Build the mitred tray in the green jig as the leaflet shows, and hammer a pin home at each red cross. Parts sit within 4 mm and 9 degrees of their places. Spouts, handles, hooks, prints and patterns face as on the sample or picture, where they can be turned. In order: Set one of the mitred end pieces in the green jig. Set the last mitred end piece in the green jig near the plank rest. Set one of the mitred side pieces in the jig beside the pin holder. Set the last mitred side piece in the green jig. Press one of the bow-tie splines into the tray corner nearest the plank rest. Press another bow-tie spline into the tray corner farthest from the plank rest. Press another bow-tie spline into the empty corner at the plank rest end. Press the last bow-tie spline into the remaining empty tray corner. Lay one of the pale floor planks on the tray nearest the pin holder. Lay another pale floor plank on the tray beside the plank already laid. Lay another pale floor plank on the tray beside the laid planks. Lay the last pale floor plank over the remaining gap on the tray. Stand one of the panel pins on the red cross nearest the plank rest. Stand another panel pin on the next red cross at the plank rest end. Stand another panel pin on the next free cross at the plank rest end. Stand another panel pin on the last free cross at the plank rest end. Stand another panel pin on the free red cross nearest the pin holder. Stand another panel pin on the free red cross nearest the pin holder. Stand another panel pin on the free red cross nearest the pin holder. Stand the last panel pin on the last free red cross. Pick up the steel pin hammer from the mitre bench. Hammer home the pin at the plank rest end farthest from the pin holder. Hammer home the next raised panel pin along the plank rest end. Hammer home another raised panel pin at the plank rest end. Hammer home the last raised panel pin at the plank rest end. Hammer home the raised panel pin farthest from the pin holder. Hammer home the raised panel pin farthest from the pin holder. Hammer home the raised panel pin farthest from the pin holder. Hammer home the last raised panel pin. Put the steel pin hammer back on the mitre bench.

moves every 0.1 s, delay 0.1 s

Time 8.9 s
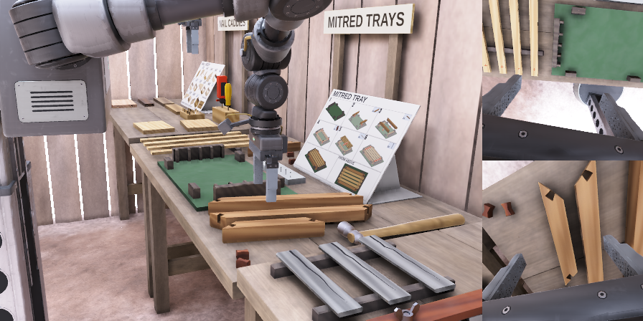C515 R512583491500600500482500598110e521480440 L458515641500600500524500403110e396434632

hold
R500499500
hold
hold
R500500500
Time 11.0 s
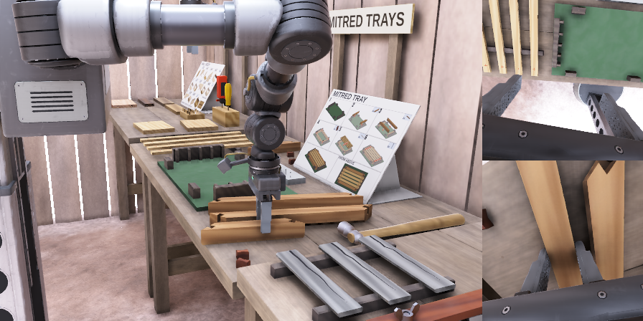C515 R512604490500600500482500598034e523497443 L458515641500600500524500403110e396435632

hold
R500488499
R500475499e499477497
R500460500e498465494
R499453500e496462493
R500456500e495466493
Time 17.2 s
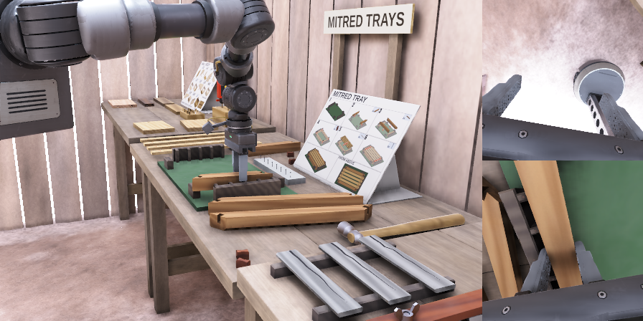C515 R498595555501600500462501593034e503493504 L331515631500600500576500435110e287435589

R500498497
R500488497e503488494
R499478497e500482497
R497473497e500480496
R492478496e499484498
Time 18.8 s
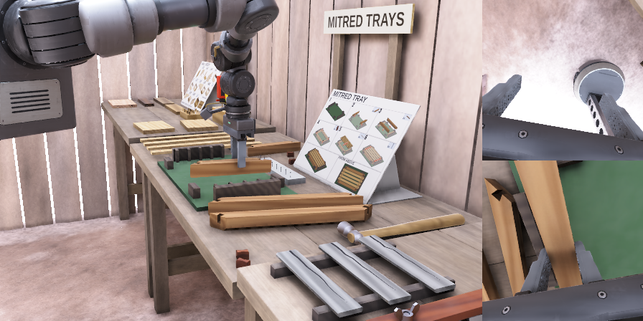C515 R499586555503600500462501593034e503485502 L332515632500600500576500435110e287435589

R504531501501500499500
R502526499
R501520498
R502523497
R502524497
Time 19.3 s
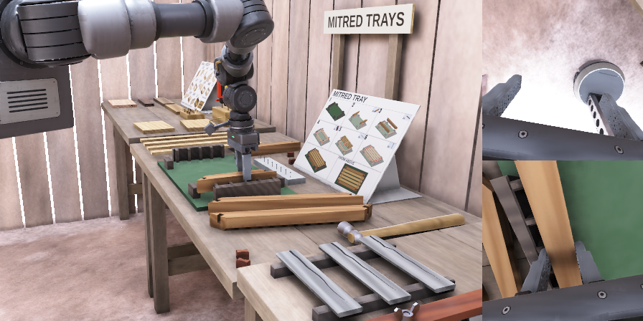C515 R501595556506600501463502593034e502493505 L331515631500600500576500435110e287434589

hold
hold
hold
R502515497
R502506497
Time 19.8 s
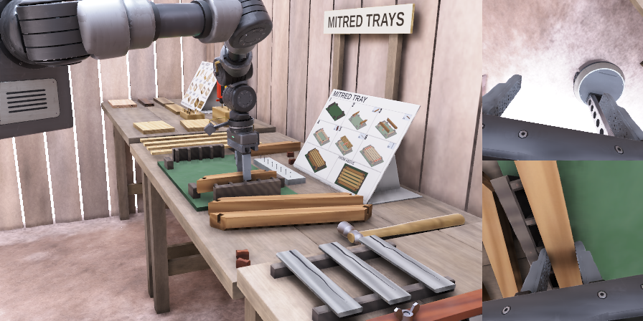C515 R501595556506600500463502593034e502493505 L331515631500600500576500435110e287435589

R501495497
R501485497e503484493
R496476497500500501500
R490473495499500501500
R485479494498500502500
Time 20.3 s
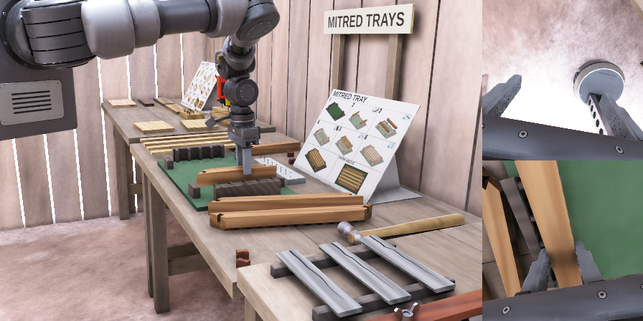C515 R501589555504600502462500593034e504488502 L333515632500600500576500435110e287435589

R484487495498500504500
R488494497
R494498499
R497499499
hold
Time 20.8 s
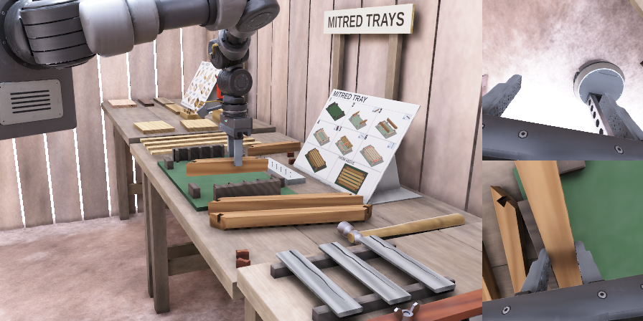C515 R495584553500600500462501593034e504484501 L333515632500600500576500435110e287435589

hold
hold
R509503503
R518507507501499499500
R525512510502499498500
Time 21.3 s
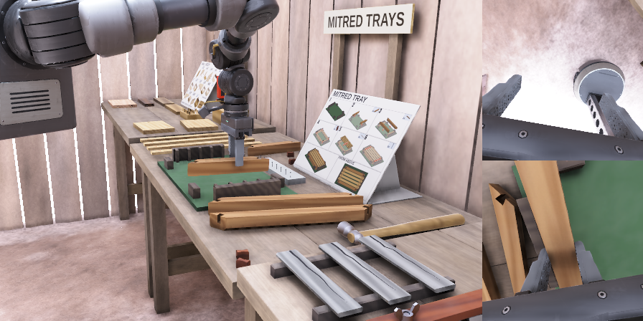C515 R497585554501600500462500593034e504484501 L332515632500600500576500435110e287435589

R526516510502500497500
R517524507e499524506
R506530502e500528504
R500527499e500524502
R500519499
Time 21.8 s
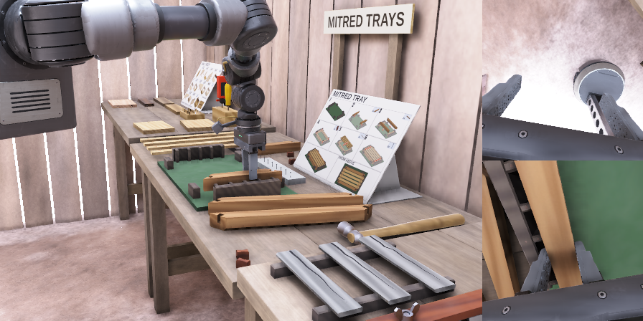C515 R505596558503600501462500592034e503493504 L332515632500600500576500435110e287435589

R500512498
R500507498
R501504498
hold
hold
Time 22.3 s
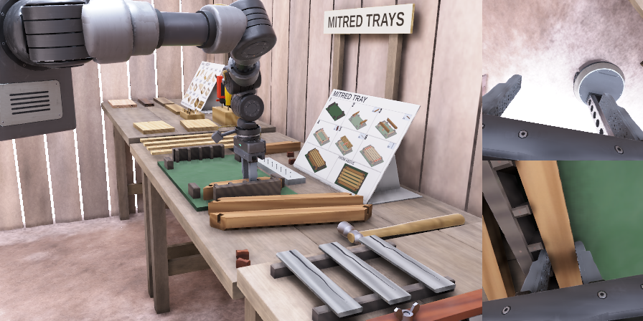C515 R505601557504600502462500593034e503498504 L332515632500600500576500435110e287435589

hold
R501500500500500500500
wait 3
R500500499500500501510
R500500499500500500506
hold
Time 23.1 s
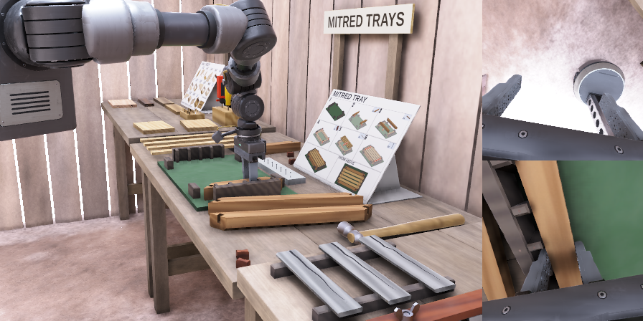C515 R505601558504600502462499593034e503498504 L332515632500600500576500435110e287435589

hold
hold
R499495500
R499489499
R500479499
R501471499
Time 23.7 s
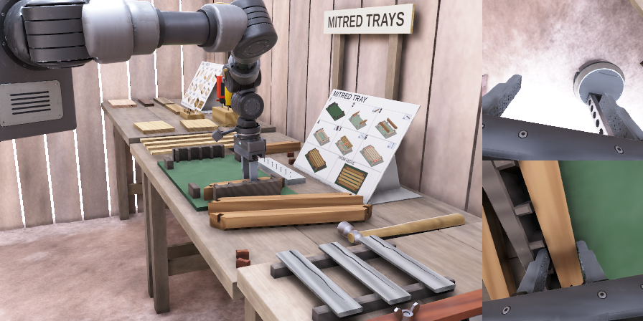C515 R505599557504600502462500593040e504497503 L332515632500600500576500435110e287435589

R500472500
R500478500
R500488499
hold
hold
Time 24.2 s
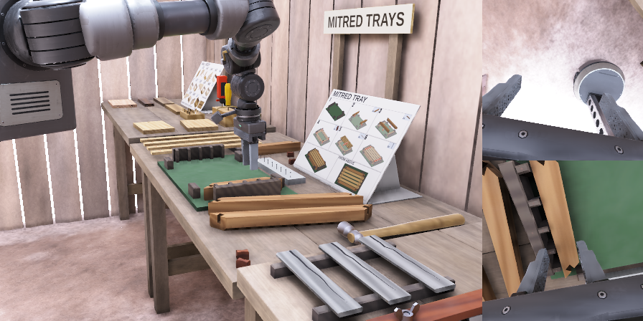C515 R505587557504600502462499593040e504489501 L332515632500600500576500435110e287435589

hold
B503500503
B511500509
B522500518
B534501527
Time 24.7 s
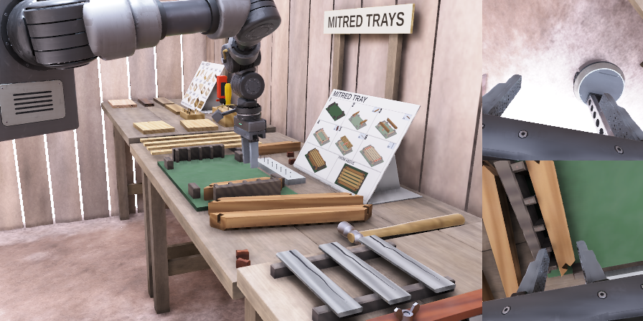C515 R506587560504600503461499592040e505489503 L331515633500600500577500436110e287435589

R501502504499499501500 B543501535
L500502503 B551502540
B559502546
R499500501 B564503550
B568503553
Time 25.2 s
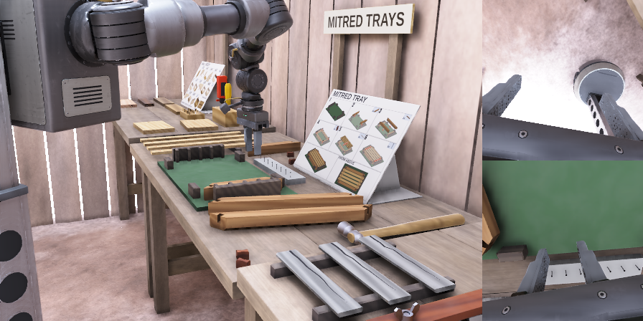C515 R508587600503600503448500585040e514489540 L325515647500600500585500448110e287435597

B571504556
B570504555
B570504555
B567503550
B561503546
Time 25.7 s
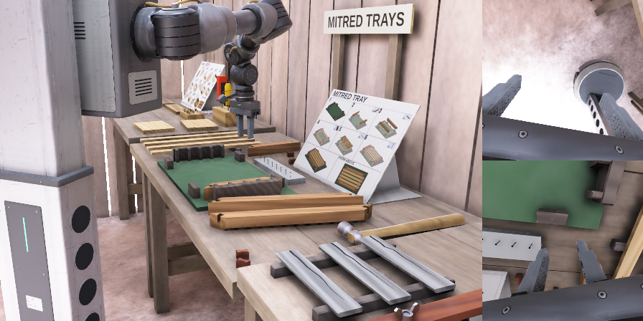C515 R501587657503600503432500573040e519489598 L313515666500600500594500466110e285435608

B556503543
B548502538
B539502529
R501499498 L500499498 B529501522
B519501514
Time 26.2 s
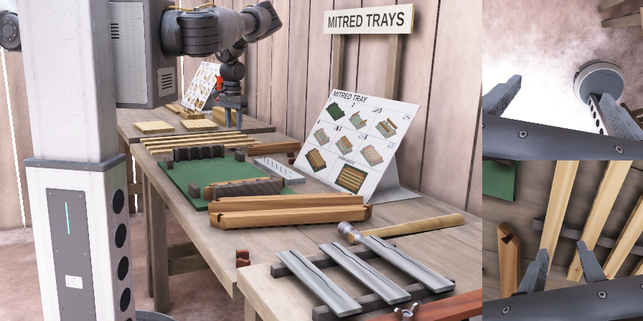C515 R490588695502600503422500563040e516489642 L302516678500600500598500479110e283435617

R502499497 L501498498
hold
hold
L500500499
hold
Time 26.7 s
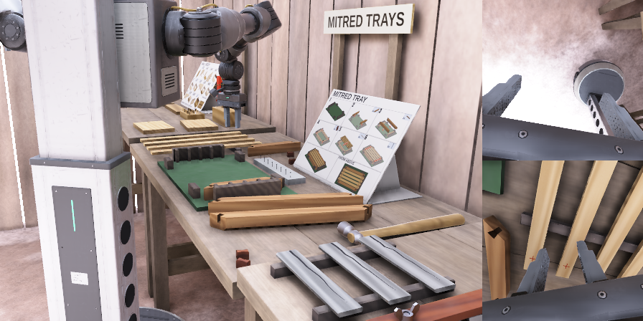C515 R489587698502600503421500562040e515489649 L301515679500600500598500480110e283435619

L500501502
hold
hold
hold
hold
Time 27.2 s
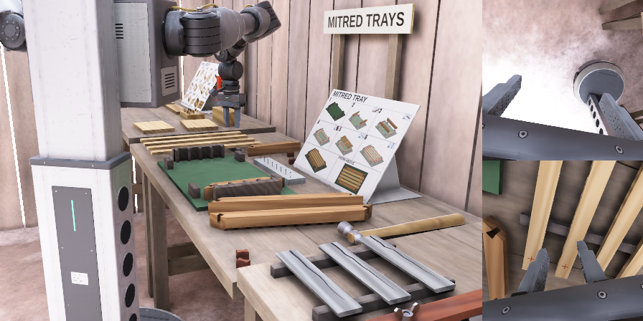C515 R489587698502600503421500562040e515489649 L301515679500600500598500481110e283435619

hold
R508499496500503500500
R518498491500507500503
R531497485499511501500
R538496481499513501506
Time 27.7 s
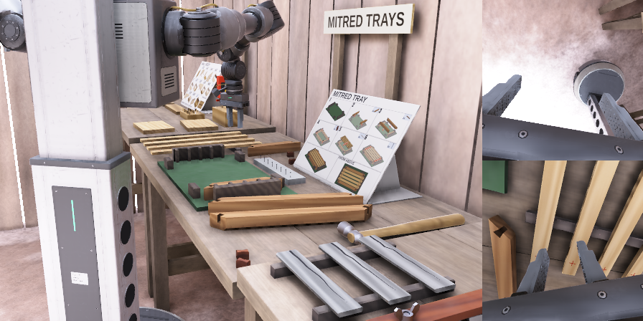C515 R493587696503600503425500567040e518489647 L301515679500600500598500481110e283435619

R543495480499515501500
R543495479499516501500
R543495479499516501500
R539496481499514501503
R531497485499511501500e518496482
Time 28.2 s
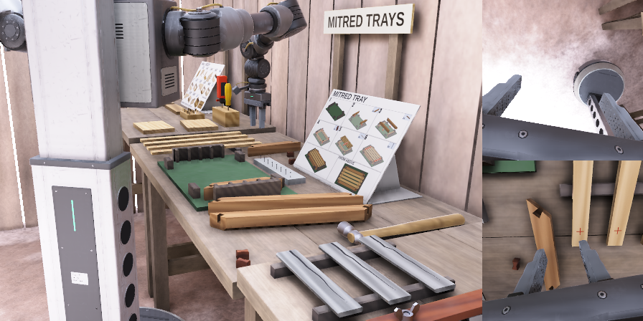C515 R515584686501600501446500584049e535488636 L301515679500600500598500481110e282435619

R521498489499508501500
R510499495500504500500
R505499498500502500500
hold
hold
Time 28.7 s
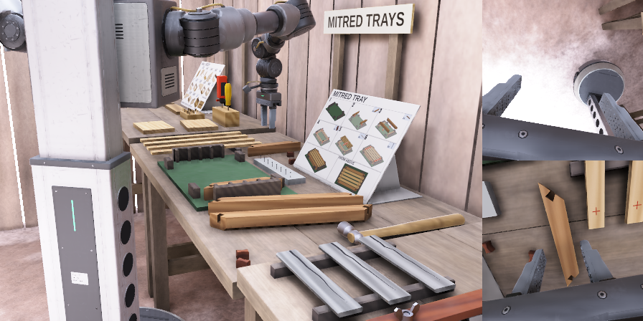C515 R523584682500600500455500589049e541487630 L301515679500600500598500481110e283435619

hold
R500509500
R500518500
R500528499
R500533499500501499500
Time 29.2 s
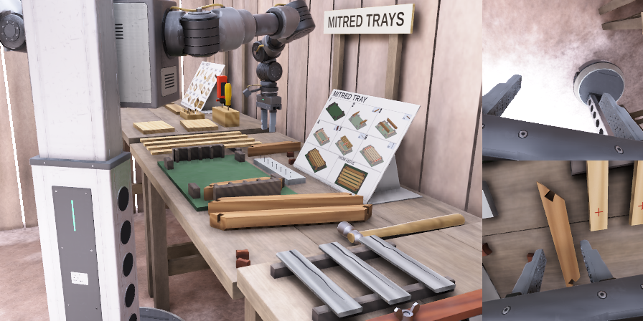C515 R523588682500600500455500589049e541490630 L301515679500600500598500481110e283435619

R500531499
R499525500
R499520500
R500516500
R500509499
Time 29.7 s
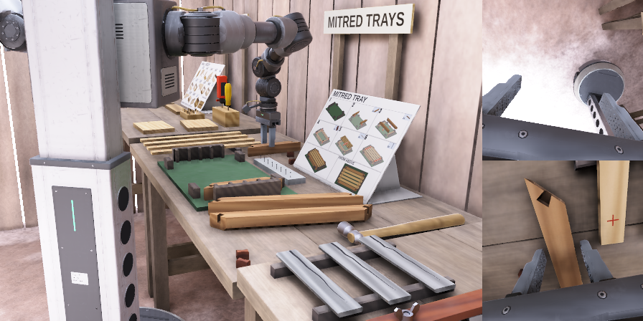C515 R523602682501600500455500590049e539499633 L301515679500600500598500481110e283435619

R500503500
hold
R500500500500500500474
hold
hold
hold
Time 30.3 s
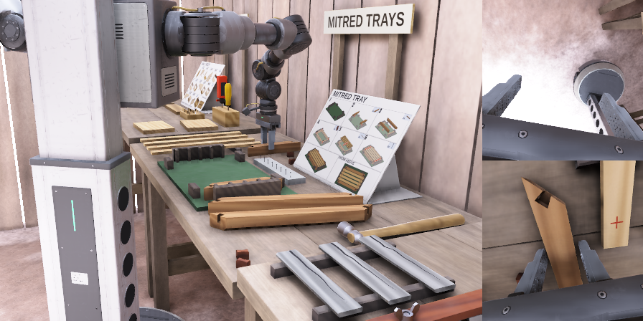C515 R523604682501600500455500590038e539501633 L301515679500600500598500481110e283435619

hold
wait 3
R500488500
R500475499500499500500
R497461499500496500500e505472494
R494456495499491500500e503468494
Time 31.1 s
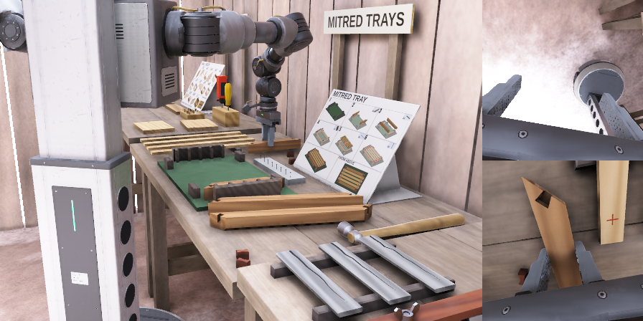C515 R523599682501600500455500589034e540498632 L301515679500600500598500481110e283435619

R488464492499482500500e501472495
R484479488499474500500
R482491486500470500500
R482497486500469500500
R481500486500469500500
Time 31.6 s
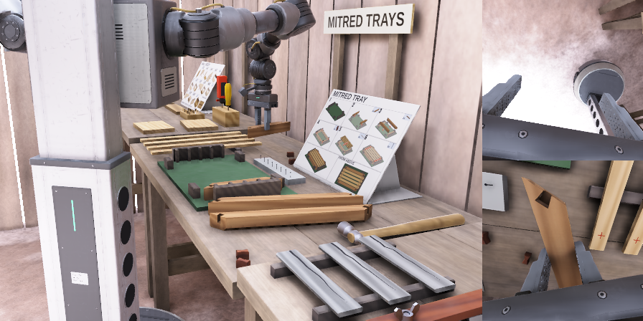C515 R517585677501600500427501569034e541486629 L301515679500600500598500481110e283435619

R481500487500470500500
R481499487499470501500
R481499486499470501500e499500501
R481499486500470500500e500502501
R481500486500469500500
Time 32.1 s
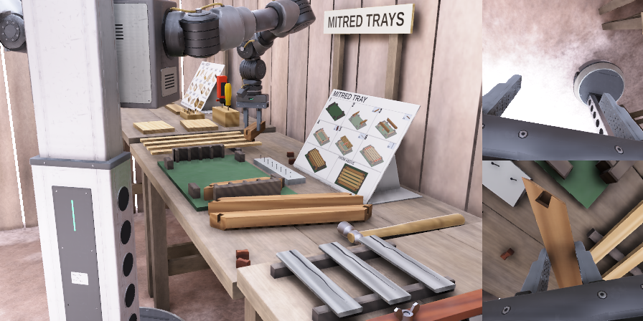C515 R507585670500600499402500521034e540484629 L301515679500600500598500481110e283435619

R482500486500469500500
R481499486500470500500
R481499487500470500500
R481499487499469500500
R481500486499470501500
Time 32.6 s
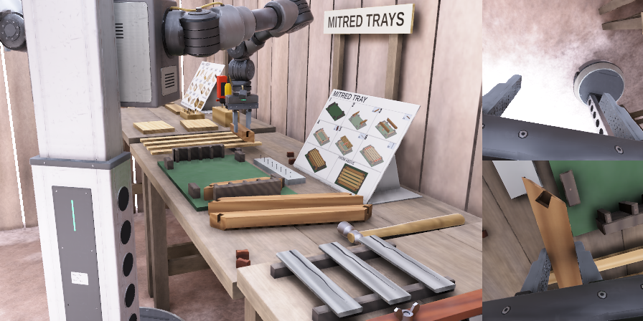C515 R498585663501600500406501466034e539484631 L301515679500600500598500481110e282435619

R481499486500470501500e492495506
R481499486500470500500e490494508
R482499486500470500500e489495508
R482499486500470500500
R482499486500470501500
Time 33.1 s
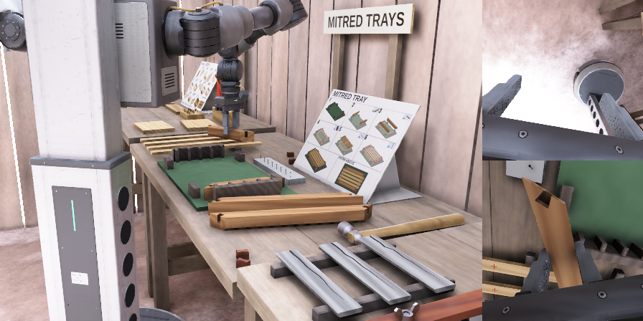C515 R488585656501600500437500422034e534482635 L301515679500600500598500481110e282435619

R481499487500470501500
R481500486499469500500
R481500486499469500500
R481499487500470500500
R481499486500470500500e482497512
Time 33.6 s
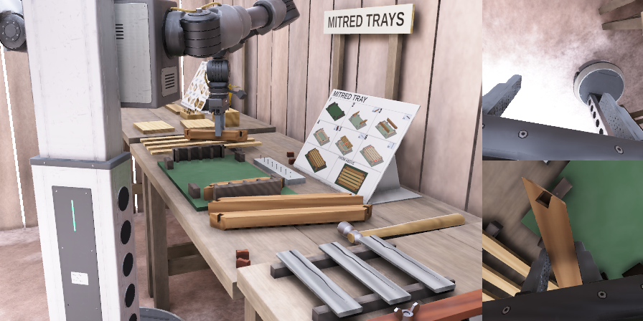C515 R479585648501600499487500401034e528482639 L301515679500600500598500481110e283435619

R482499486500471500500
R485500489500475501500
R488500492499481501500
R493500495499489500500
R497499497500495500500
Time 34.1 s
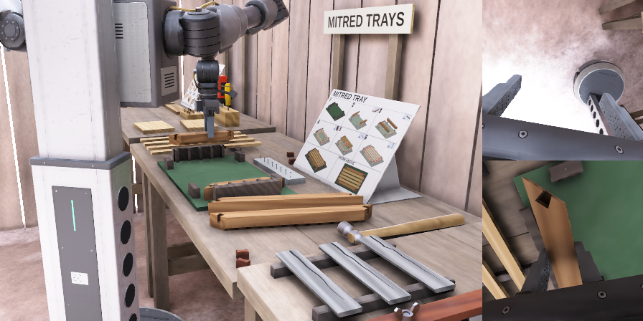C515 R470585642500600500534500406034e521482644 L301515679500600500598500481110e282435619

hold
hold
hold
R501509499
R502520497500501501500
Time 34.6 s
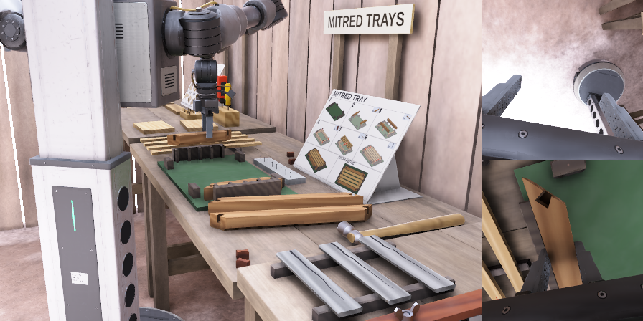C515 R469584642500600500538500408034e520482645 L301515679500600500598500481110e282435619

R502529497
R501531499e499526504
R500527501e497522504
R499519501
R499512501
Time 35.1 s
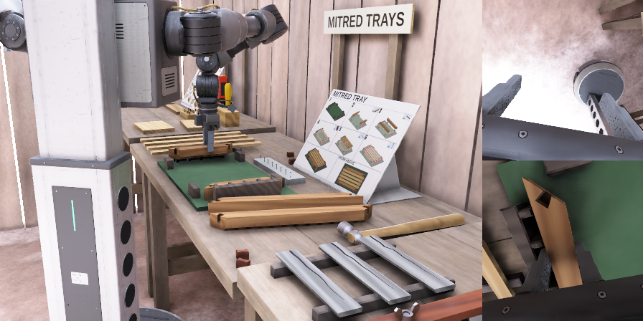C515 R470597641500600500537500407034e520493647 L301515679500600500598500481110e283435619

R500507501
R500504500
R500501500
R500501500500500500500
hold
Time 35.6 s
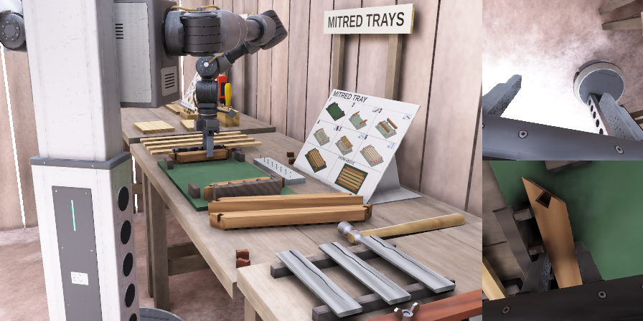C515 R470601642499600500537500407034e520497647 L301515679500600500598500481110e283435619

R500501500500500500510
R500501500500500500506
hold
hold
R500499500
R500492500
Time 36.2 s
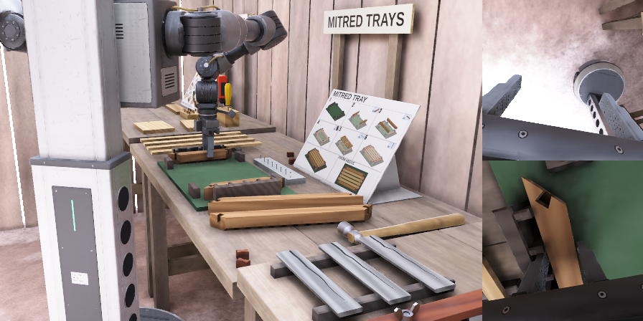C515 R470601642499600500537500407040e520497647 L301515679500600500598500481110e283435619

R501484500
R500475500
R500470500
R499473500
R500481499
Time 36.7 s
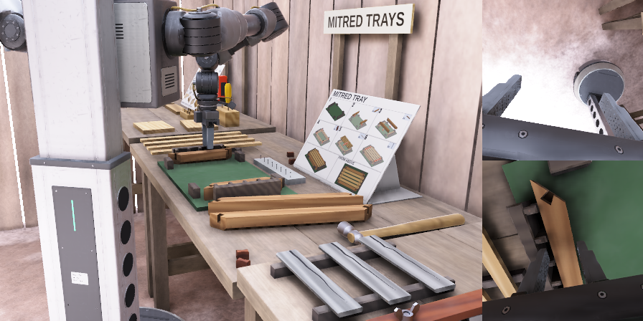C515 R470592642499600500537500407040e521489646 L301515679500600500598500481110e283435619

R500490500
hold
hold
hold
hold
B499500495
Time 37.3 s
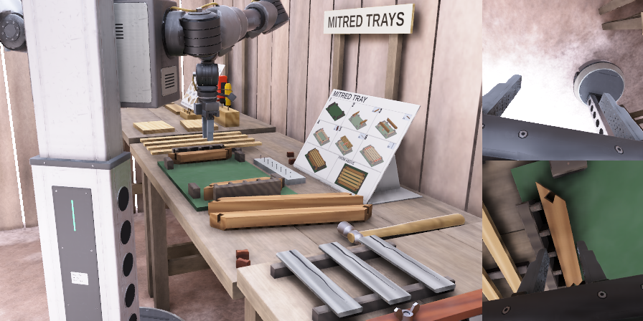C515 R470587642499600500537500407040e521484645 L301515679500600500598500481110e283435619

B499500486
B498500475
R501500499 L502499500 B497500466
B496500456
L502499500 B496500449
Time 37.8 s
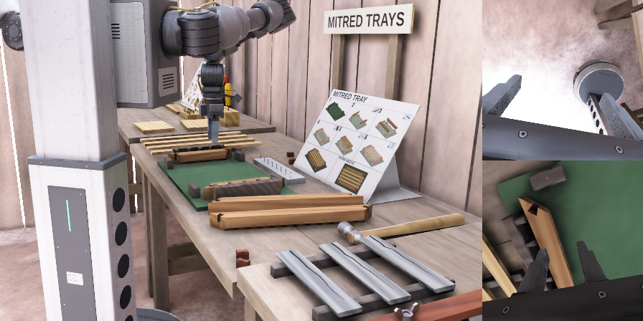C515 R477587633499600500528500404040e529484632 L313515688500600500596500471110e289435630

R501500499 B496500441
B495500434
B495500427
L501500500 B494501422
B494501420
